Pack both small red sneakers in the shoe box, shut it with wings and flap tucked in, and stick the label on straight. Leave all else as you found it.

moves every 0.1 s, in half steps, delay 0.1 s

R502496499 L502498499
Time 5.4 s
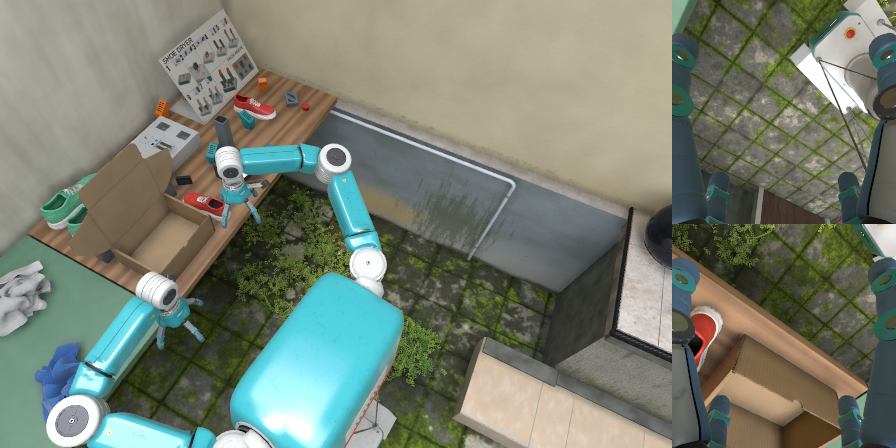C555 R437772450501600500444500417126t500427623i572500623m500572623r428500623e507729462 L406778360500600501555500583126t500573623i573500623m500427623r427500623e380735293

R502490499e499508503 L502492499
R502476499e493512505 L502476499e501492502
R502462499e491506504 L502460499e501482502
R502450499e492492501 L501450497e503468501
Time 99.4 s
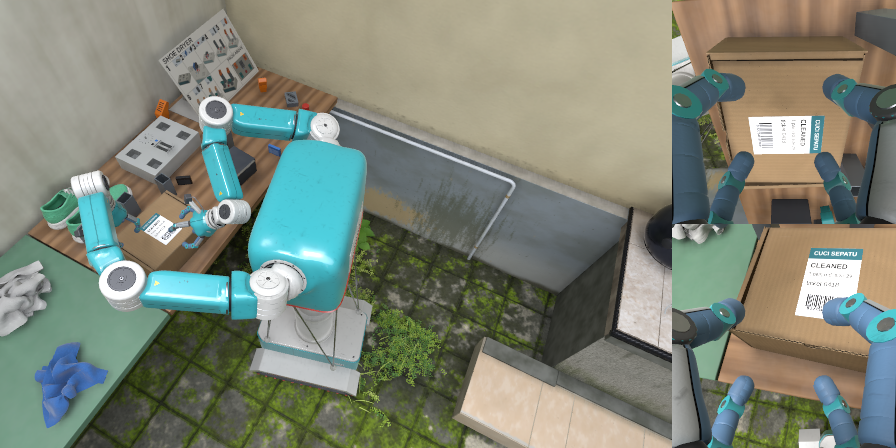C555 R398772430421560509558570542070t500458623i541500623m500541623r459500623e422715491 L354764424497600502402497478070t500542623i542500623m500458623r458500623e391721360

hold
hold
hold
hold
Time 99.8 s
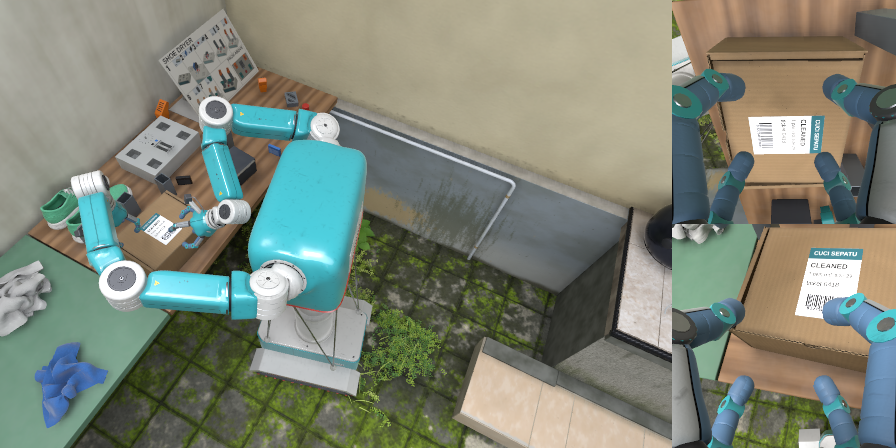C555 R398772430421560509558570542070t500458623i541500623m500541623r459500623e422715491 L354764424497600502402497478070t500542623i542500623m500458623r458500623e391721360

hold
hold
hold
hold
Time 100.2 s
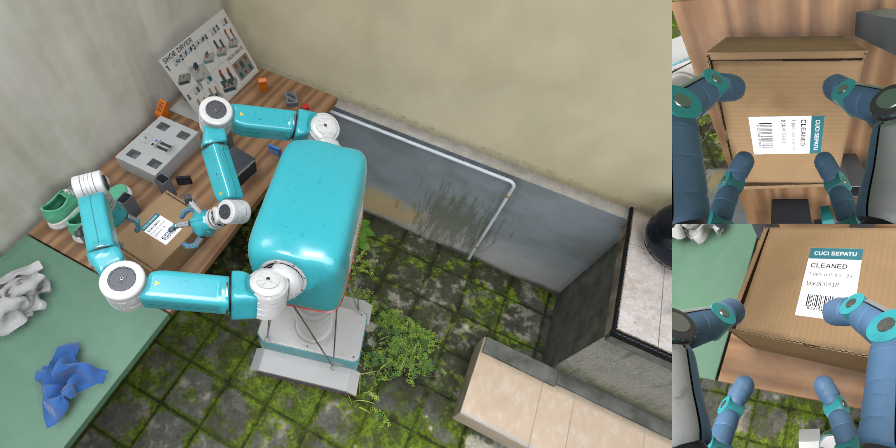C555 R398772430421560509558570542070t500458623i541500623m500541623r459500623e422715491 L354764424497600502402497478070t500542623i542500623m500458623r458500623e391721360

hold
hold
hold
hold
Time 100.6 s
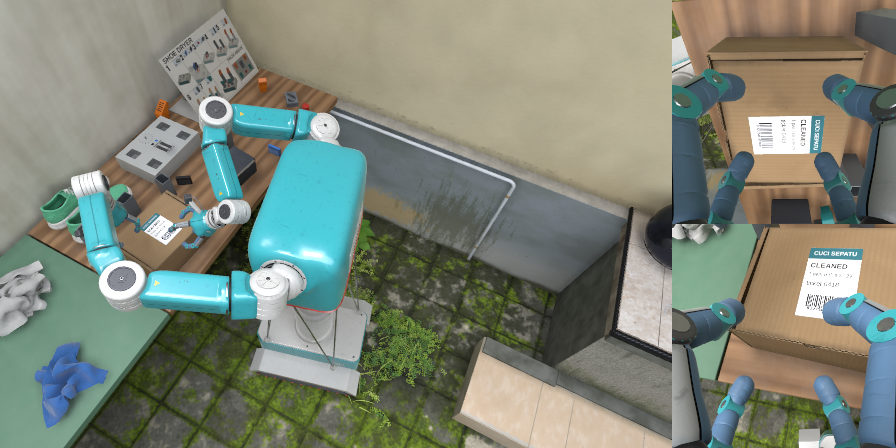C555 R398772430421560509558570542070t500458623i541500623m500541623r459500623e422715491 L354764424497600502402497478070t500542623i542500623m500458623r458500623e391721360

done
